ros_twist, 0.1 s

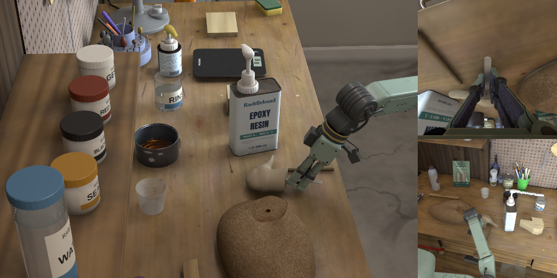R 659 -218 933, 44 -5 -90, 26 96 8, 8. Base. Camera 952 1031 1980, -5 -80 -59, -100 7 0

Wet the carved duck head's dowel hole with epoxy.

twist: {linear: {x: 0.000, y: -0.013, z: -0.006}, angular: {x: 0.00, y: 0.00, z: 0.00}}
gripper: {position: 0.000}
cmd_vel: {linear: {x: 0.000, y: 0.000}, angular: {z: 0.00}}
